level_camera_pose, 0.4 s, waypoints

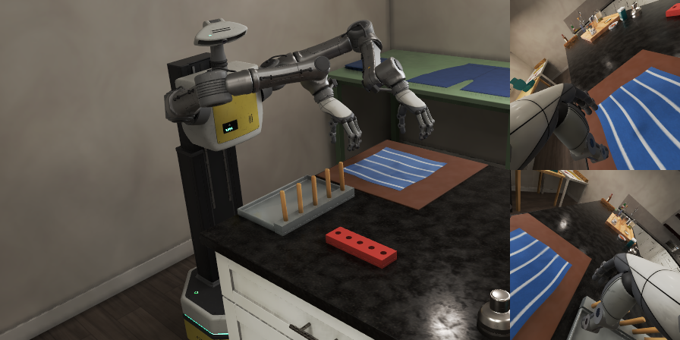R 210 713 1777, -1 100 0, 64 1 -77, 71, tips 11 7 134, 25 95 136, 6 95 135, -11 95 131. L 466 774 1950, 0 100 0, -63 0 78, 71, tips 12 -8 134, 25 -95 135, 7 -95 135, -11 -95 131. Base. Camera 1791, -4 40 91, 99 11 0
R552678694499600500564501423071t500500500i500500500m500500500r500500500 L617694737500600500437500578071t500500500i500500500m500500500r500500500 B500500500

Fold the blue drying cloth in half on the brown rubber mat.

R576694704500600500564500423071
